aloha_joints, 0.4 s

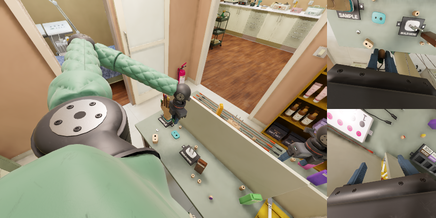R joints 96 34 -117 108 -92 66 -152, 715 -95 1082, 0 0 -100, 70 -71 0, 84. L joints 85 82 -112 134 76 -77 46, 454 417 1063, -13 2 -99, -14 -99 -1, 18. Torso joints 916. Base. Head 53 46. Camera 111 68 1675, 41 55 -72, 80 -60 0
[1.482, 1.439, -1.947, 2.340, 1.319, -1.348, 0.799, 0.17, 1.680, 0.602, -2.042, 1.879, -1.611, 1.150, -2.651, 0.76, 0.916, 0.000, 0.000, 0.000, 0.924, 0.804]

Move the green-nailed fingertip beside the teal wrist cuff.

[1.333, 1.380, -2.021, 2.261, 1.159, -1.184, 0.840, 0.00, 1.679, 0.601, -2.043, 1.879, -1.612, 1.149, -2.650, 0.76, 0.916, 0.000, 0.000, 0.000, 0.923, 0.802]
